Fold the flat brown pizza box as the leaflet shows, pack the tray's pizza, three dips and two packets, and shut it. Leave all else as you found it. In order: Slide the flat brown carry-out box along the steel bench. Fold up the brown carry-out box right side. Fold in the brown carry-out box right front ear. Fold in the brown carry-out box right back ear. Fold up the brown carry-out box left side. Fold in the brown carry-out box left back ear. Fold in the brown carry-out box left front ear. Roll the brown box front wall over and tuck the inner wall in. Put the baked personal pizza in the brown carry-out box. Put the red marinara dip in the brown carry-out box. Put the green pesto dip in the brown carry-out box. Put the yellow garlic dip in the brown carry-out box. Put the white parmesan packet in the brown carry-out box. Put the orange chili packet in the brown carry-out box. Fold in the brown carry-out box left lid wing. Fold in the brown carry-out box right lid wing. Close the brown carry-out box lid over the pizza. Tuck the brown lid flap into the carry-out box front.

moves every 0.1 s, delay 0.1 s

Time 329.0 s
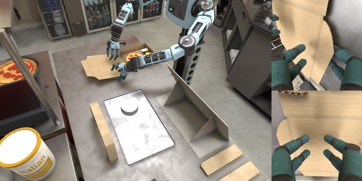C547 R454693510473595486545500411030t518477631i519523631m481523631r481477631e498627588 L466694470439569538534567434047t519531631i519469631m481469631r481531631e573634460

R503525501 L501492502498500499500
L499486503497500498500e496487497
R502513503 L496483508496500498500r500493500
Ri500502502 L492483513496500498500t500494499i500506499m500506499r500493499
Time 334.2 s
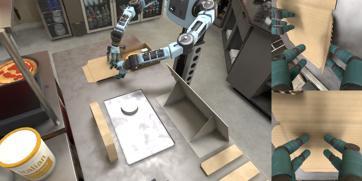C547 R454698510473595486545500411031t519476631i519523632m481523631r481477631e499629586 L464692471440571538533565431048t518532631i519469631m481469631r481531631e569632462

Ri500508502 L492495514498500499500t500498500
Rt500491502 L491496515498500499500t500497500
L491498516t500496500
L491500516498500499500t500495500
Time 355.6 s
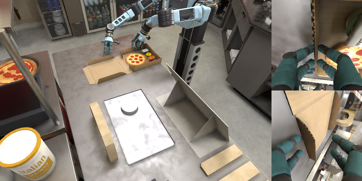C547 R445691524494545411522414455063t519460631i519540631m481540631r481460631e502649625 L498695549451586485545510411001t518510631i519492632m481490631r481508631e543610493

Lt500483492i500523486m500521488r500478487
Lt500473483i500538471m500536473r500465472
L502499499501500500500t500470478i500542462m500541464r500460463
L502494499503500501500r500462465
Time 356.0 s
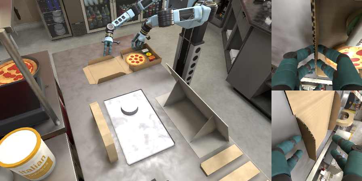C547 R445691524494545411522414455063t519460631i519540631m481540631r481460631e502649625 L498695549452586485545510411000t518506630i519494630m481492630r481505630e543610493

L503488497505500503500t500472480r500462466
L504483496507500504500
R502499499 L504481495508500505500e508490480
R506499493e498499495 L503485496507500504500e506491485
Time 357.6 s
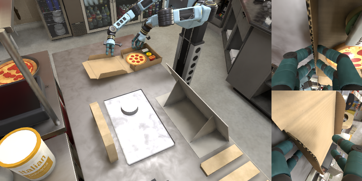C547 R449692515494545411523414455065t519458631i519540631m481540631r481460631e502649621 L498695549451586485545510411000t518506629i519494630m481492630r481504629e543609493

R494471498491496507500 L502502500
R490450496486492512500t500504500 L502503500
R490435497484491513500
R494428499485491511500e493491501
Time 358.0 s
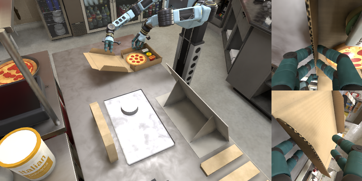C547 R447682515495536407532412465065t519458631i519540631m481540631r481460631e502650621 L498695549451586485545510411000t518506629i519494630m481492630r481504629e543609493

R501426502487490508500e491487506
R507426505489490506500t500505499e490485509
R513427508491489504500e490484510
R519430510493488502500e491484511
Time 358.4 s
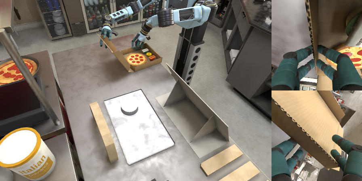C547 R447655516504521402544412483063t519461631i519540631m481540631r481460631e499645625 L498696549451586486545510411000t518506629i519494630m481492630r481504629e543610493

R526436512494486501500t500503500e492484511
R534444516496484501500
R546453519497481500500t500503501
R555465523499478499500 L501501499500500500500
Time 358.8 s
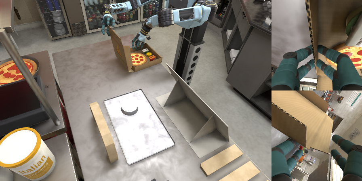C547 R458635520520516403548412495061t518462631i519540631m481540631r481460631e497640630 L498696549451586486545510411000t518506629i519494630m481492630r481504629e543610493

R561477525499474500500t500500501
R564488525499469502500e501499506 Lt500473482i500542462
R565498522499465506500t500499500 L499501498
R564507518500463510500 L495501496
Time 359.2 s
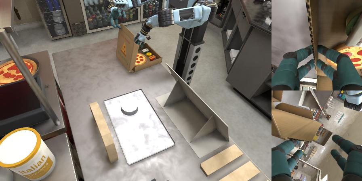C547 R478629528548516414549413511062t518462632i519540631m481540631r481460631e498640634 L498696549451586486545510411000t518506629i519494630m481492630r481504629e543610493

R562515511503463516500t500499500 L486500492
R552519504504468519500 L480500489
R535517500504478514500t501499500 L482501490
hold
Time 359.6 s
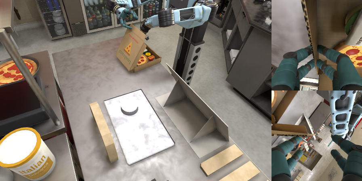C547 R496635531571530436557422527063t518461631i519540631m481540631r481460631e496639628 L494696547452586486545511411000t518506629i519494630m481493630r481505630e544610493

R507503500
Rt501499500
hold
hold
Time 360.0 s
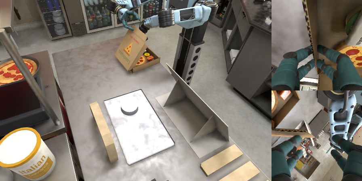C547 R498635531573532439558423529064t519460631i519540631m481540631r481460631e496639627 L493696546451586486545511411000t518506629i519494630m481493630r481505630e544610493

hold
R501496499
R500491499
R500488499
R500487499
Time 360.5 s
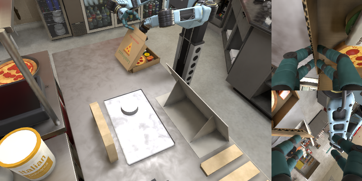C547 R497634531573532439557423529064t519460631i519540631m481540631r481460631e496638627 L493696546451586486545511411000t518506629i519494630m481493630r481505630e544610492

R500491499
Rt499501499
hold
hold
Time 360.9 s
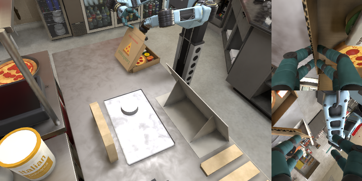C547 R497631531573532439557423529063t518460631i519540631m481540631r481460631e495637626 L493696546451586486545511411000t518506629i519494630m481493630r481505630e544610493

Li500542461
hold
Rt500500501
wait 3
R486502494504504493500t501500500e497496493
R472505489507507486500e496495486
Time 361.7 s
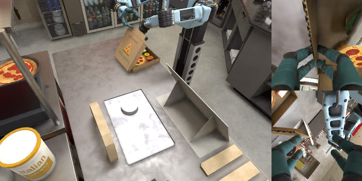C547 R497631531573532439557423528063t518460631i519540631m481540631r481460631e495637626 L493696546451586486545511411000t518506629i519494630m481493630r481505630e544610493

R460506485510510481500
R456507484511512479500
R455507484512512478500
R455507484512513478500
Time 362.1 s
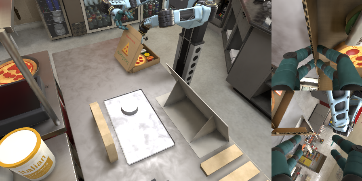C547 R482633526571522433539409512063t519460631i519540631m481540631r481460631e493635618 L493696546451586486545511411000t518506629i519494630m481493630r481505630e544610492

R455507483512513478500
R457507484511512479500
R470505488508509485500
Lt500474483i500542460
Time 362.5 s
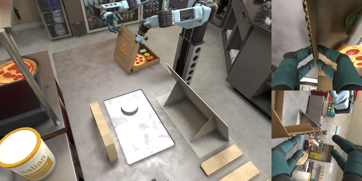C547 R469635522567514427519402499063t519461631i519540631m481540631r481460631e493632610 L493696546451586486545511411000t518506629i519494630m481493630r481505630e544610492

hold
Rt499499500
hold
hold
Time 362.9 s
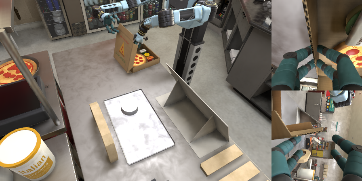C547 R466635521566513426514401496063t518460631i519540631m481540631r481460631e492630606 L493696546451586486545511411000t518506629i519494630m481493630r481505630e544610492

R497517498501503501500t500486500i500512500m500511500r500488500
R493534496501506502500t500474498i500521500m500520500r500480500
R490548495502508503500t500472497i500519500
R489552495502509504500t500479496
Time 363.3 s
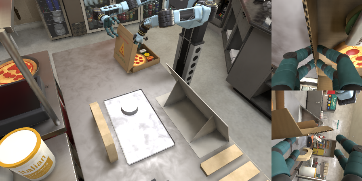C547 R464642520563514423515401495093t518443631i519552632m481552631r481448631e493632606 L493696546451586486545511411000t518506629i519494630m481493630r481505630e544610492

R489551496501511506500t501489497
R489549496500512508500e506514503
R490545498497514511500t501500500e505518515
R491541499495515513500t500503501e508522521
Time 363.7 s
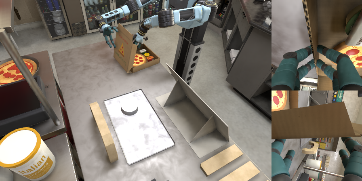C547 R459660518550518416523403493112t519428628i519560631m481560631r481440631e496638606 L493696546451586486545511411000t518506629i519494630m481493630r481505630e544610492

R492540500496515512500t500506502
R492541500498515509500t500506503i500497501m500497501r500503501
R491543499501514503500t500513505i500486503m500486503r500514503
R492543498502513499500t500519505i500476503m500476503r500524503
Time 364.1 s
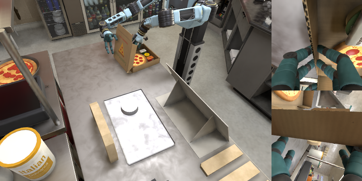C547 R456672518536520409531405492109t519434630i519559632m481559631r481441631e498643610 L493696546451586486545511411000t518506629i519494630m481493630r481505630e544610492

R494539498503510498500t500518504i500475502m500476502r500524502
R497533499502507498500t500497498i500511497m500511498r500489498
R499521499i500522496m500519497
R501510499501502499500i500528494
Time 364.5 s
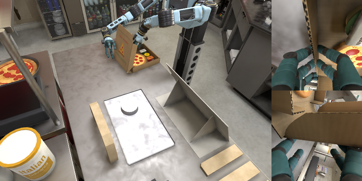C547 R454685518526521406528405487092t519444633i519552633m481551633r481450633e501647607 L493696546451586486545511411000t518506629i519494630m481493630r481505630e544610493

R501503499i500519495
Ri500511496
hold
Ri500501499
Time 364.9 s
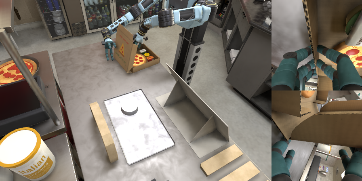C547 R454686518526521406527405486112t519440631i519569628m481560631r481440631e501647606 L493696546451586486545511411000t518506629i519494630m481493630r481505630e544610493

Ri500498500
R504499502499500502500i500496501
R509498504498500504500i500495502
R514496507496499506500i500495502 Lt500475484i500542459
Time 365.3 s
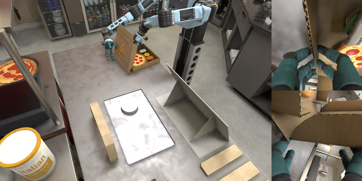C547 R454686518526521406528405486111t519440631i519567628m481560631r481440631e501647606 L493696546451586486545511411000t518506629i519494630m481493630r481505630e544610493

R518491509494497508500i500494502
R520488510493495508500i500494502
R521486510494493508500t500501500e502505522
R522487511494490508500i500496501
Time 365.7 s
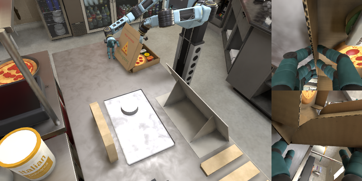C547 R460683521528518406538408494107t518438631i519561631m481560631r481440631e504652617 L493696546451586486545511411000t518506629i519494630m481493630r481505630e544610492

R522490512494488508500i500498501
R522494511495488507500t501503501i500499500
R520496510496489506500t501503501i500501500
R516498508497491505500t501503501
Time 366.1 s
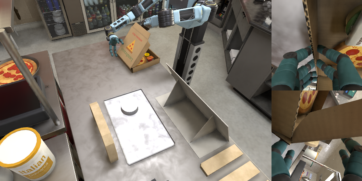C547 R466680524538516409547412504104t518439631i519559631m481560631r481440631e504653621 L493696546451586486545511411000t518506629i519494630m481493630r481505630e544610492

Rt501503501
hold
Rt501504501
hold
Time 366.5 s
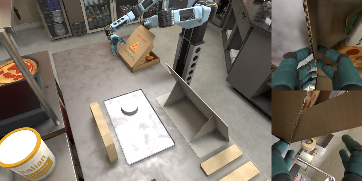C547 R468680525542515410550414509106t518438631i519560631m481560631r481440631e504652620 L493696546451586485545511411000t518506629i519494630m481493630r481505630e544610493

Rt501505502
R504500500501499499500t502505502 Lt500480489i500536471m500532476r500468476
R505500500500495503500 Lt500493497i500514493m500513494r500488494
R507501500500489508500t502506502 Lt500501500i500499500m500499500r500501500
R508501501499485511500 Lt500503500i500497500m500497500r500503500
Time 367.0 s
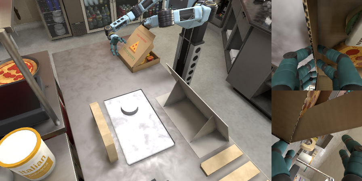C547 R469680526543516411551415510106t518438631i519560631m481560631r481440631e504652620 L493696546451586485545511411000t518506630i519494630m481493630r481505630e544610493

R508501501499484512500t501506501 Lt500505500i500495500m500495500r500505500
R507501500500488509500 L498501499t500518500i500481499m500482500r500519500
L500499501t500527501i500472500m500474501r500530500
R504499501501497503500 L507491506t500521501i500478500m500479501r500523501
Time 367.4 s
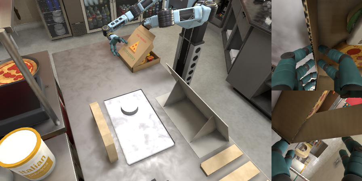C547 R471681526555522420560422520103t519441631i519560631m481560631r481440631e501648613 L492696546451586486545510411019t518518630i519483631m481483630r481516630e544610493

R504498501501498503500 L516482511m500488500e499489501
R504499501500498503500 L525474515i500496500r500504500e500483501
R504500500500497504500t499500500 L533471516500499499500r500501500e500482501
R505500500500496505500t499499500 L546469518501497498500e500484503
